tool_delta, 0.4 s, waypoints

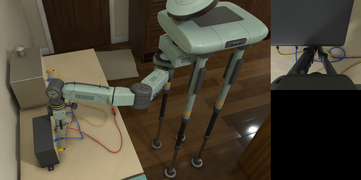R -333 935 713, -9 100 -4, -34 0 94, 11. Base. Camera 1859, 2 69 72, 100 -3 0

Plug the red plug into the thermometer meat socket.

R512501501500502500489 B500500500
